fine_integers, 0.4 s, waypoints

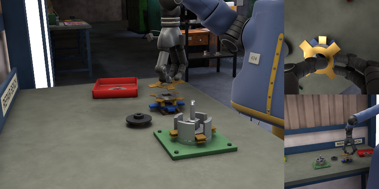R 585 -2 90, 1 0 -100, -88 -47 -1, 12, tips 0 -19 159, 15 14 160, -15 15 160. Base. Camera 1172 902 347, -45 -85 -27, -88 48 -4
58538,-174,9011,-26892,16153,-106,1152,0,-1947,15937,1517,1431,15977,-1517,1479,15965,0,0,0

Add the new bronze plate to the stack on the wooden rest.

58546,-138,8618,-26880,16137,-101,0,0,-971,15263,1517,999,15770,-1517,876,15658,-17,-30,-10
